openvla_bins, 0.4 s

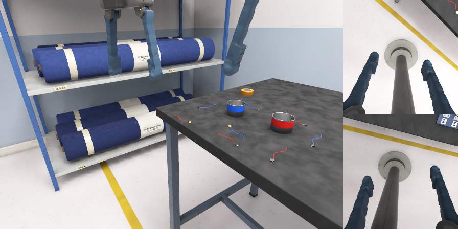R 140 -52 243, 3 91 41, 82 21 -53, 124. L -81 -96 435, 4 91 41, 87 17 -46, 95. Camera 305, -3 -91 -41

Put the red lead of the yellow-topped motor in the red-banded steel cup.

128 128 128 128 128 128 255 161 126 200 126 37 77 118
